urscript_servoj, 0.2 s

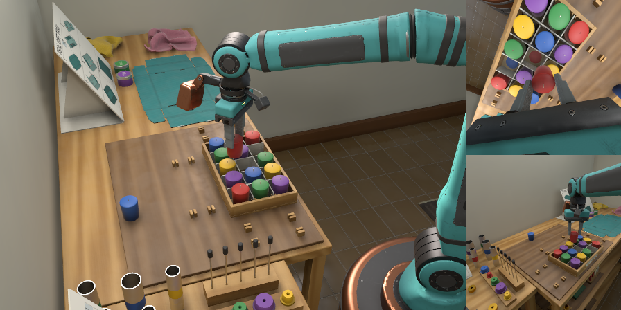R joints 10 -3 105 0 77 13, 616 -100 138, 0 0 -100, 39 92 0, 42. Camera 538 885 827, 7 -80 -60, -100 -8 -1
servoj([0.1795, -0.0495, 1.8344, 0.0036, 1.3510, 0.2257])
rq_move(158)

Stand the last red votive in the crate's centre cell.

servoj([0.1998, -0.0926, 1.8783, 0.0007, 1.3548, 0.2056])
rq_move(165)
